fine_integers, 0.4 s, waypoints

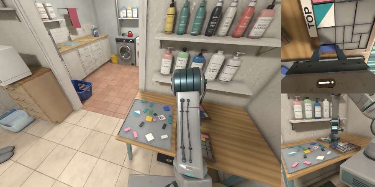R 468 -118 33, 1 0 -100, -97 23 -1, 49. Base. Camera 10 154 749, 78 4 -62, 5 -100 0
46838,-11832,3274,-19430,24605,-67,4923,0,0,0

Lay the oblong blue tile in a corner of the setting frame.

46842,-11824,3274,-19536,24569,-35,6423,65,0,7
